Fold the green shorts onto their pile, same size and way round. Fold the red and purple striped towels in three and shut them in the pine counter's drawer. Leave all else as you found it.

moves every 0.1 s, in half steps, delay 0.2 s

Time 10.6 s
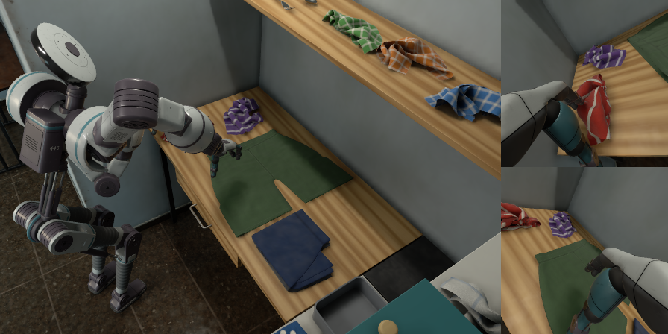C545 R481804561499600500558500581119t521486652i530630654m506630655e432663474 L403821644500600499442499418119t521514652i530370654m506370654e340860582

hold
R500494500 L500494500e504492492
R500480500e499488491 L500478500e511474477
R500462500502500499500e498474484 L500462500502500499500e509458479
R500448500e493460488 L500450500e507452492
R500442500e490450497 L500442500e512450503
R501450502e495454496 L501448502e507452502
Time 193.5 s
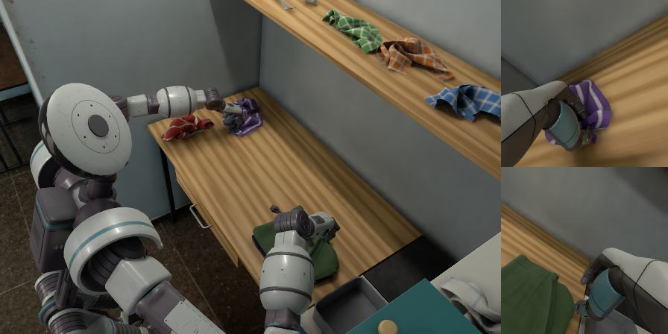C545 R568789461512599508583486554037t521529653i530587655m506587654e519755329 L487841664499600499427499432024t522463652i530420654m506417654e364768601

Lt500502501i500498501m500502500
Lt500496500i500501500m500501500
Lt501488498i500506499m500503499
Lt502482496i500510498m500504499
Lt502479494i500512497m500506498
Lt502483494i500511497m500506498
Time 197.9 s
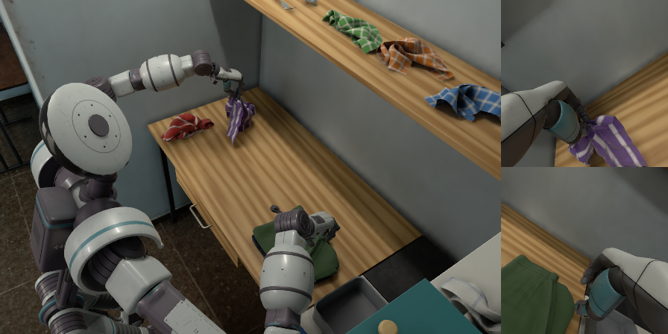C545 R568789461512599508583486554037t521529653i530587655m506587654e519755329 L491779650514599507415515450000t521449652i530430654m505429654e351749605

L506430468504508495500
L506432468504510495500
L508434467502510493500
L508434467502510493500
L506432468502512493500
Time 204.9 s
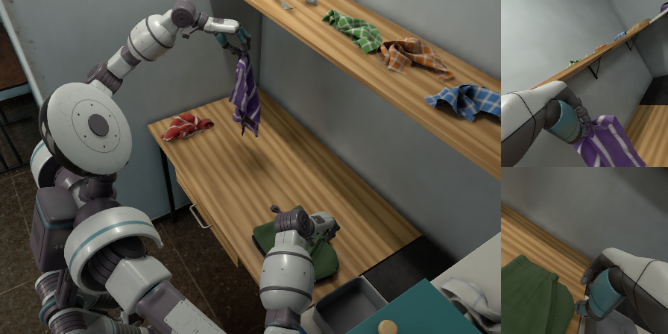C545 R568789461512599508583486554037t521529653i530587655m506587654e519755329 L498700607549587498413549503000t521449652i530430654m505429654e359735607

hold
hold
hold
hold
hold
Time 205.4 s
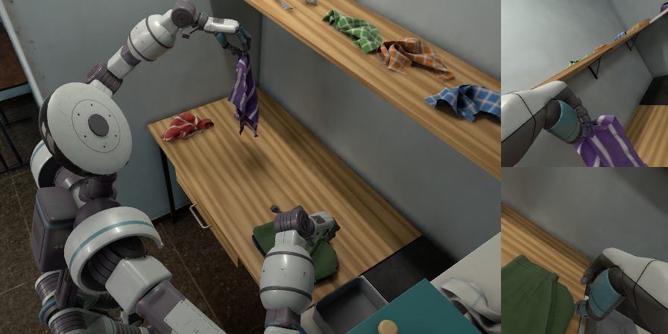C545 R568789461512599508583486554037t521529653i530587655m506587654e519755329 L498700607549587498413549503000t521449652i530430654m505429654e359735607

hold
hold
hold
hold
hold
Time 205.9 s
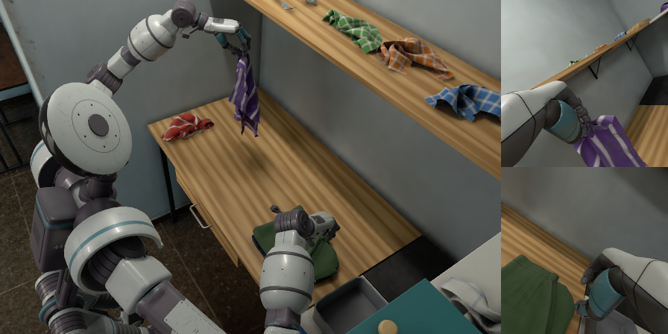C545 R568789461512599508583486554037t521529653i530587655m506587654e519755329 L498700607549587498413549503000t521449652i530430654m505429654e359735607

hold
hold
hold
hold
hold
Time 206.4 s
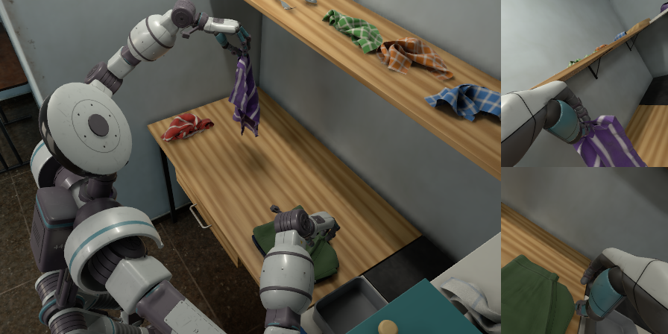C545 R568789461512599508583486554037t521529653i530587655m506587654e519755329 L498700607549587498413549503000t521449652i530430654m505429654e359735607

hold
hold
hold
hold
hold
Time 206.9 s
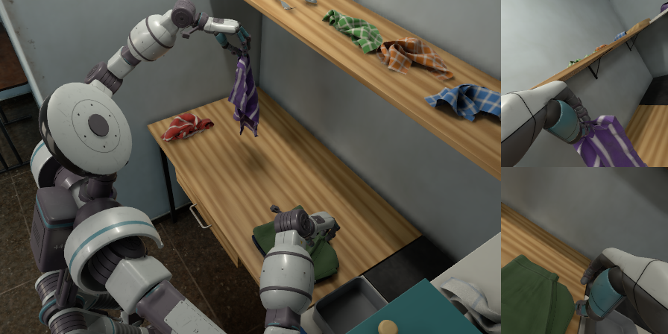C545 R568789461512599508583486554037t521529653i530587655m506587654e519755329 L498700607549587498413549503000t521449652i530430654m505429654e359735607

hold
R493496518505500504500t500498500i500502500m500501500 L500502500
R483492537511498509500t500495500i500505500m500505500 L500504500
R474488556517498513500t500493500i500507500m500507500 L500508500
R469486570520498517500 L500512500
R465486575523498518500 L500512500
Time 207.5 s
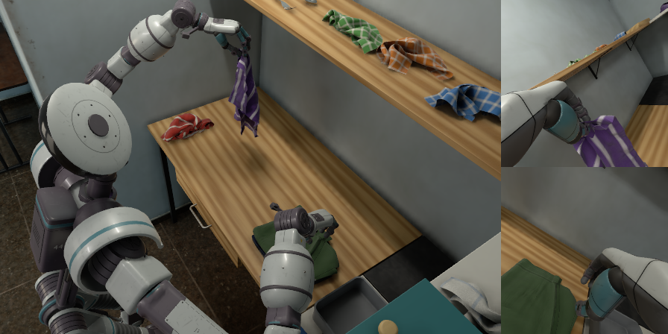C545 R566788465509599512583486554041t521527653i530589655m506589654e520756331 L498700607549587498413549503000t521449652i530430654m505429654e358735607

R465486575523498518500 L500512500
R464486573523498518500e515528541 L499512498
R465486575523498518500e515528541 L499510498
R467486574523498518500e513532545 L499510498
R467488574523498518500e510536545 L500512500
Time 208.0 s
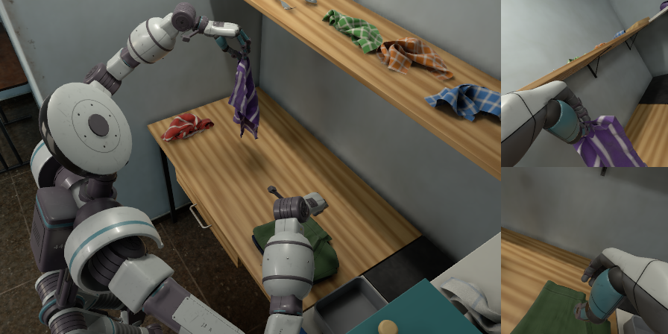C545 R558784483494596529584489553052t521522653i530594655m506595654e525764342 L498703607549587498413549503000t521449652i530430654m505429654e357736607

R465488575523498518500e509536546 L500512500
R465488575525498517500 L500512500
R465486575525498517500 L497510500
R465488575523498518500 L497510500
R464488576523498518500 L499510498
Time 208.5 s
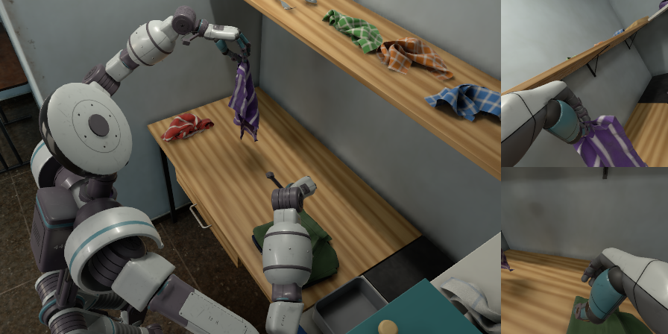C545 R547780507477584550585492553052t521522653i530594655m506595654e528774355 L498707607549587498413549503000t521449652i530430654m505429654e355737607

R464490576523498518500 L500512500
R465490575523498518500e494544556 L500512500
R467488576525498517500e492544557 L500512500
R465488575525500517500e488548561 L499510498
R464490576524500520500e483552565 L499512498
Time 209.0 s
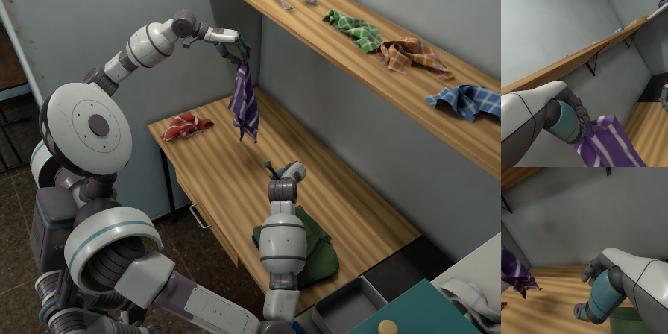C545 R537775528463566565585496553052t521522653i530594655m506595654e528786371 L498710607549587498413549503000t521449652i530430654m505429654e354738607

R464488576524498520500 L500510500
R465490578523498518500 L500512500502500499500
R464490576523498518500 L500510500
R464492573523500518500 L497510500
R470492561519500513500 L497510500
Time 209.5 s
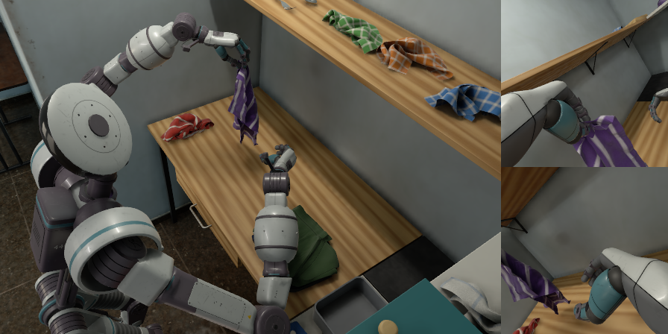C545 R527771549452544576584498554052t521522653i530594655m506595654e523799389 L498713607550587498413550503000t521449652i530430654m505429654e352739606

R477496546514500509500e477528544
R489496525509500506500 L500502500
hold
hold
R499498498
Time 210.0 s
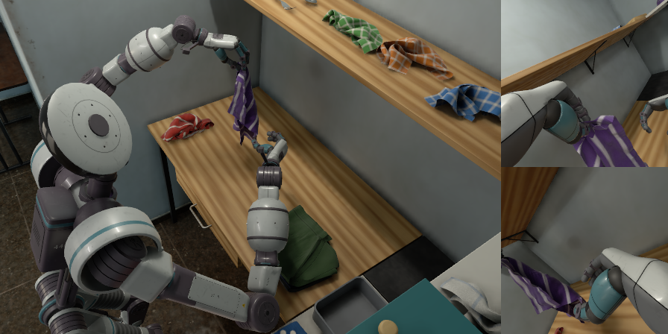C545 R520768564447526581584500555052t521522653i530594655m506595654e517808403 L497715607550587498413550503000t521449652i530430654m505429654e351740606

hold
hold
L500500500
hold
hold
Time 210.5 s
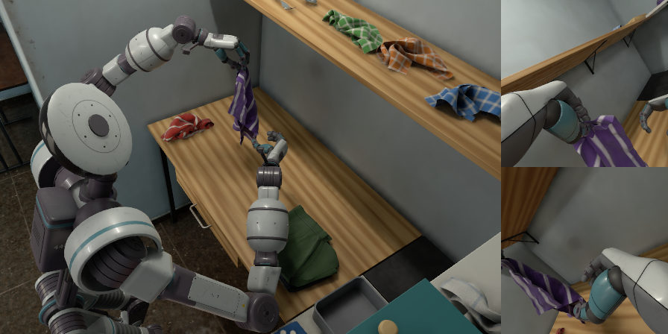C545 R520768564447526581584500555052t521522653i530594655m506595654e517808403 L497715607550587498413550503000t521449652i530430654m505429654e351740606

hold
hold
hold
hold
hold
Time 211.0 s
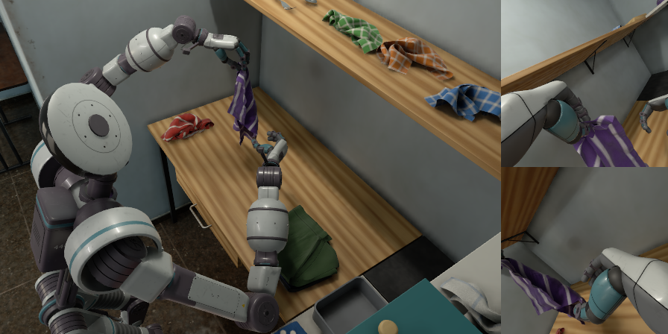C545 R520768564447526581584500555052t521522653i530594655m506595654e517808403 L497715607550587498413550503000t521449652i530430654m505429654e351740606

R492494506500504500500t500503500i500498500m500499500
R484486512500510500500t500506500i500495500m500495500
R475478520503516500500i500495500
R472474526503520500500t500504500i500495500m500495500
R468472528503520500500t500501500i500498500m500499500
R468474528503520500500t501510498i500493498m500497499
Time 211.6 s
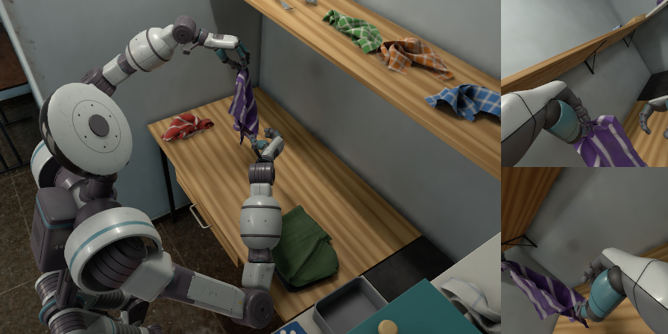C545 R516765567454525585588500547042t521528653i530589655m506590654e513812408 L498715606550587498413550503000t521449652i530430654m505429654e351740606

R470480530502522503500t500501500i500499500m500498500e452528567
R469482532502522503500t500506499i500495499m500497499e454524566
R469486532503520500500t499496501i500502501m500500501e464512559
R469490532503520500500m500500501e479500550
R470492534503518500500e495490541
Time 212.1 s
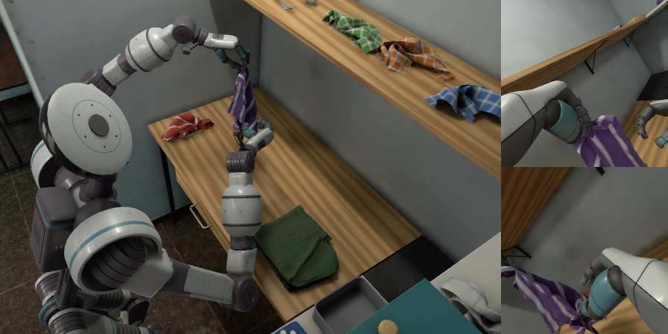C545 R509759575471522593595500530032t522533652i530584654m506586654e501820425 L497715607550587498413550503000t521449652i530430654m505429654e351740606

R471498536502512499500e506482535
R474500536500506500500i500501500e518474529
R477500536e523470525
R482498533500500500500e514476522
R486500525e501490519
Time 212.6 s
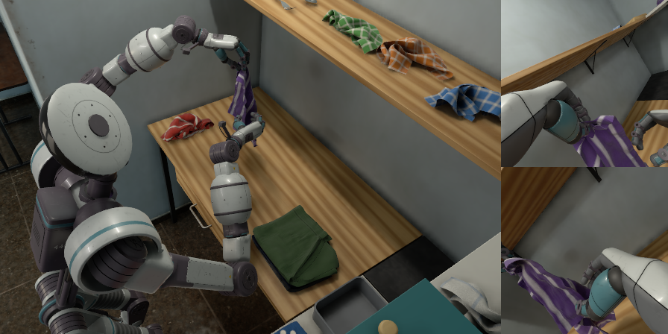C545 R502757585481521596598500519037t521529653i530587655m506587655e500817436 L497715607550587498413550503000t521449652i530430654m505429654e351740606

R491500511
hold
hold
hold
hold
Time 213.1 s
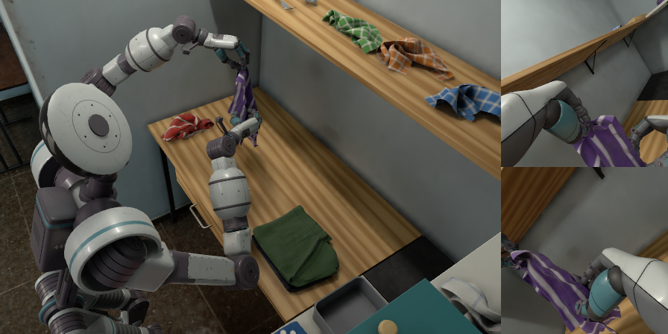C545 R499757589481521596598500519037t521529653i530587655m506587655e502814440 L497715607550587498413550503000t521449652i530430654m505429654e351740606

hold
hold
hold
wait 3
R496502505500498500500
R490502510500496500500
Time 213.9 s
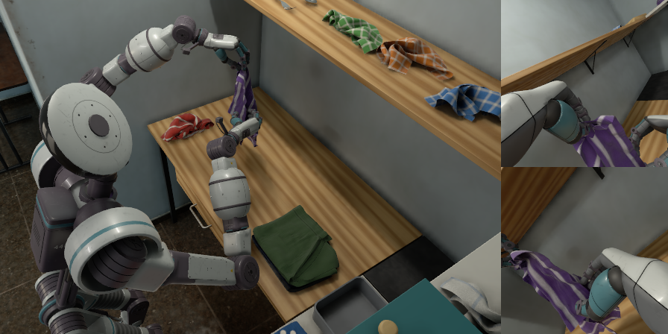C545 R499757589481521596598500519037t521529653i530587655m506587655e502814440 L497715607550587498413550503000t521449652i530430654m505429654e351740606

R485502513500494500500
R482504516500492500500t500502500i500498500m500498500
R483508515500492500500t500503500
R484510512500494500500t501508499i500495499m500497499
R484516505t500500501i500499500m500499500e496504498
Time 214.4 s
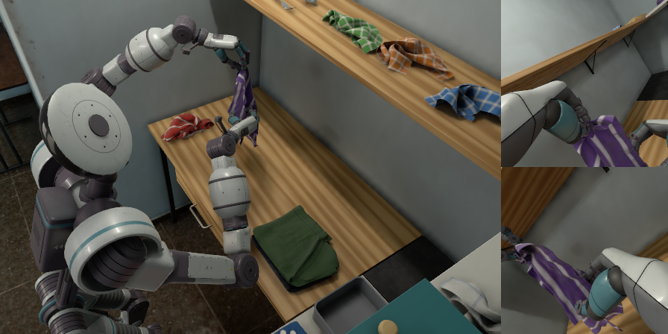C545 R496758592477521595597500523037t521530653i530587655m506586655e501814441 L497715607550587498413550503000t521449652i530430654m505429654e351740606

R483520500t500499500i500499500m500498500
R485522496t499500500m500499500
R485524496t501510498i500494499m500497499
R489524495t500501500i500498500m500499500
R492524496t500505499i500497499m500497499
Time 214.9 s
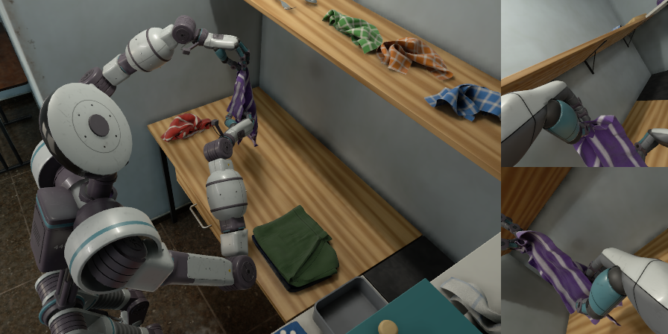C545 R492763593475521594597500526030t521533653i530583654m506583654e499816441 L497715607550587498413550503000t521449652i530430654m505429654e351740606

R495520496t499496501i500502501m500500501e496508488
R496514498t500497501
R499508498
R499504498
hold
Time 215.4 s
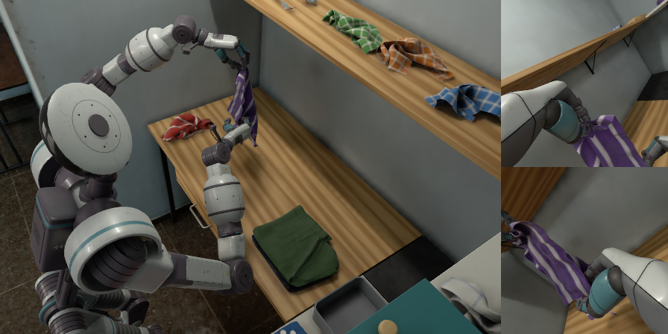C545 R490768592475521595597500526026t521536653i530582655m506582655e497819438 L497715607550587498413550503000t521449652i530430654m505429654e351740606

hold
hold
hold
R501502504t500501500i500498500m500499500
R501504509t500503500i500497500m500497500
R503504510t500504499i500497499m500498499
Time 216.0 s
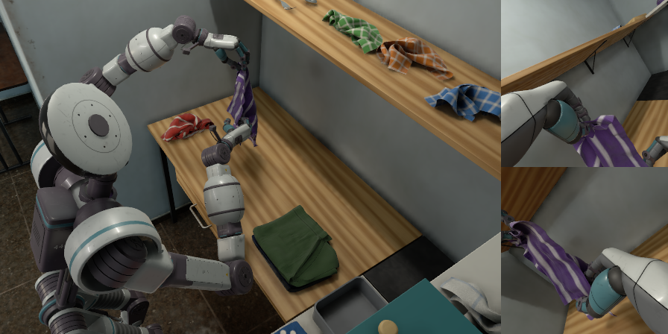C545 R490768592475521594597500526027t521534653i530582655m506582655e497819438 L497715607550587498413550503000t521449652i530430654m505429654e351740606

R501504509t500510498i500494499m500496499
R501502504t500501500i500499500m500499500
hold
Rt500497501i500500501m500499500
R500500500t500501500i500499500
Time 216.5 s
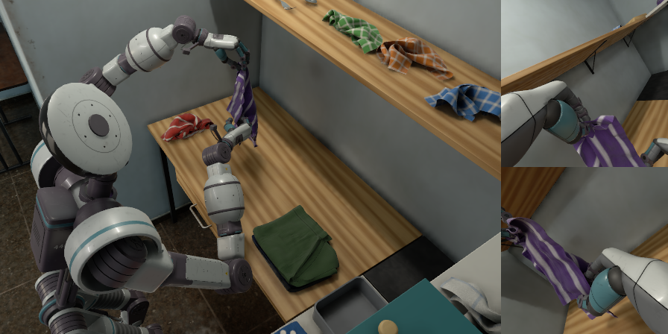C545 R490769594475521594597500526016t522541652i530577654m506578654e496819439 L497715607550587498413550503000t521449652i530430654m505429654e351740606

Rt501510498i500493498m500496499
Rt500501500i500498500m499500500
Rt500506498i500495499m500498499
Rt499497501i500502501m500500501
Ri500501500m500499500
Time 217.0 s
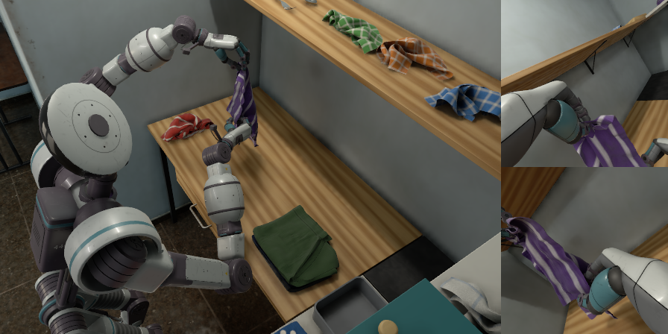C545 R490769594475521594597500526010t522544652i530574654m506576654e496819439 L497715607550587498413550503000t521449652i530430654m505429654e351740606

Rt501507498i500495498m500497499
Rt500500501i500499500m500499500
Rt500502500
Rt501510497i500495498m500497499
Rt500499500i500500501m500498500
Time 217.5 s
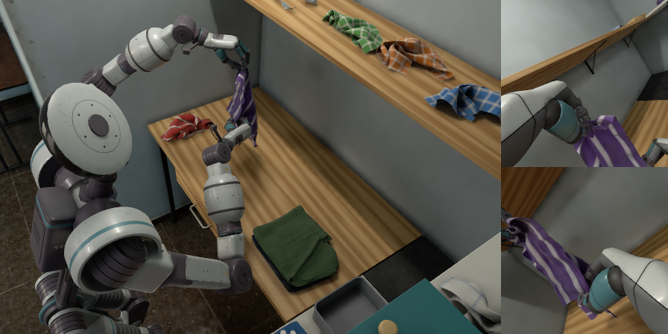C545 R490769594475521594597500526008t522545653i530572654m506574654e496819439 L497715607550587498413550503000t521449652i530430654m505429654e351740606

Rt500504499i500498500m500498500
Rt501512496i499492498m500496499
Rt503525490i499483493m501492496
Rt499493502i500502501m500500501
Rm500498502
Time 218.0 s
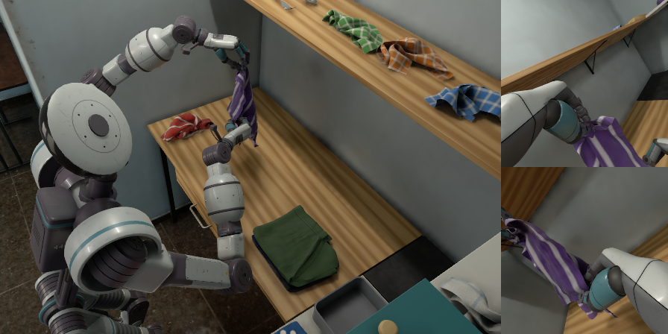C545 R490769594475521594597500526000t522551651i530569654m506571653e496819439 L497715607550587498413550503000t521449652i530430654m505429654e351740606

Rt500504499i500496499m500499500
Rt502519493i500487495m500495497
Rt504529488i499481492m500493495
Rt500496501i500502501m500498501
Rt501503499i500498499m500500501
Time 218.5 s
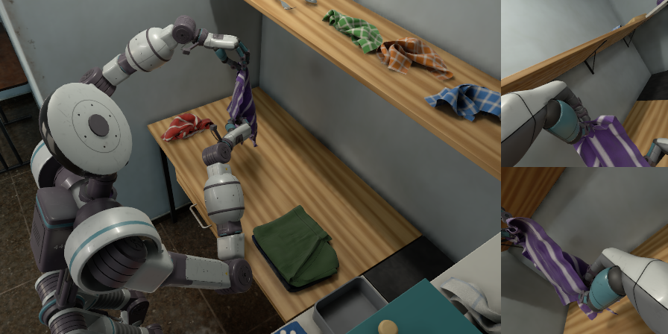C545 R490769594475521594597500526000t522550652i530568654m506568653e496819439 L497715607550587498413550503000t521449652i530430654m505429654e351740606

Rt502515495i500490496m500497499
Rt503527489i500482493m501493496
hold
Rt503526489i499482493
Rm500492497
